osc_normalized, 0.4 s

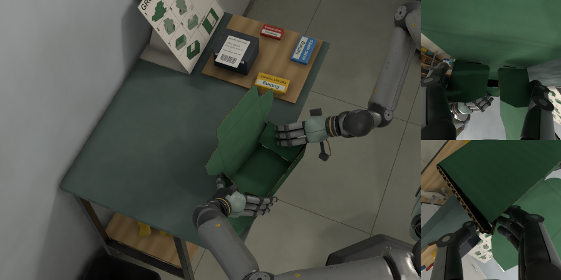R 515 -153 867, 86 18 -49, 19 77 61, 26, tips 0 -25 144, 23 23 147, 0 19 146, -23 19 146. L 555 53 838, -14 -75 -64, 98 -17 -2, 126, tips 0 82 141, 23 -81 143, 0 -82 142, -23 -91 136. Base. Camera 284 731 2371, 24 -45 -86, -92 -40 -5

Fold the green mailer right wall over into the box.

[0.001, -0.002, 0.008, 0.002, -0.005, 0.000, 0.71, 0.000, 0.013, 0.001, 0.000, -0.015, 0.000, 0.000, -0.017, -0.002, 0.000, -0.016, 0.000, 0.000, 0.000, 0.000, 0.000, 0.000, 0.000, -1.00, 0.000, 0.000, 0.000, 0.000, 0.000, 0.000, 0.000, 0.000, 0.000, 0.000, 0.000, 0.000, 0.000, 0.000, 0.000]
